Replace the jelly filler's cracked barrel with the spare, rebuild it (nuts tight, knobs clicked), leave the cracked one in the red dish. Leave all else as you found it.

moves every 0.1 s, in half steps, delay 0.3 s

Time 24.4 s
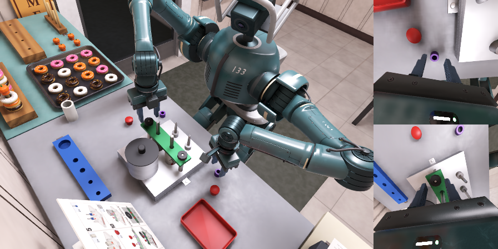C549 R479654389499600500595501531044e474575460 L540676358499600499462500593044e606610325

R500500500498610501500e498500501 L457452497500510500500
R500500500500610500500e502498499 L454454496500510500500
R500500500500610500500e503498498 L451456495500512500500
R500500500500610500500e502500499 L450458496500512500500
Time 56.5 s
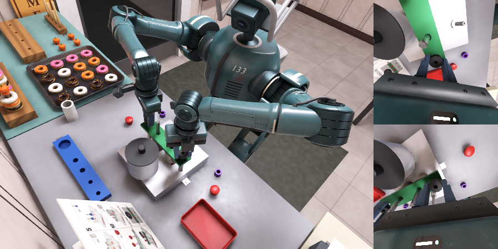C549 R480658389500600499437500578031e451608459 L509657357499600499593502536030e581587336

hold
hold
R497500502 L498500501500500500500
hold
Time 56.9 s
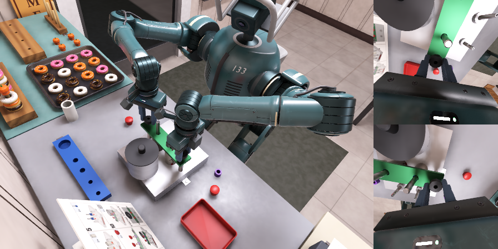C549 R480658389499600500407499538031e451611458 L509657357499600499565501576030e581583339

hold
R497490502 L500486500
R497480502 L502472499500502500500
R497470502501504502500 L511466499500510500500
R498468505500508500500e506476503 L521470497500520500500
R497474515500512500500 L537488493502530499500
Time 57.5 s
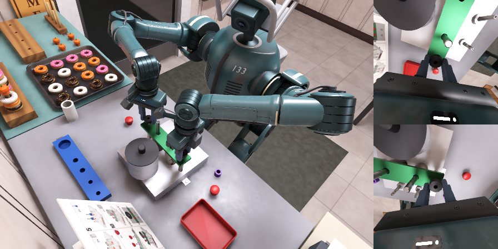C549 R479656389499600500407499538031e451610458 L510654357499600499565501576030e582583339

R494488531500518500500 L552508491502536499500
R490506543500524500500 L556522489500538500500
R487522551502528499500 L556528489500540500500e553522484
R486532552502530499500 L554532490499540498500e548526484
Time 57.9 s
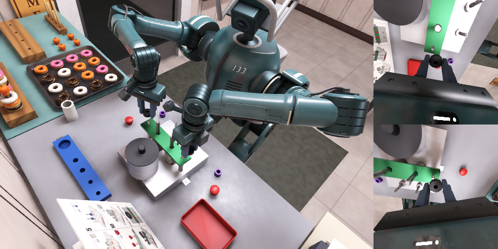C549 R478651393499600500411499546031e451606462 L517651355499600500579501561030e590584337

R487536551500530500500 L552534491499538498500e546542476
R490540547500528500500 L551536492500538500500e547554473
R489542545500528500500 L550536490500540500500
R490544543500530500500 L550536490500540500500
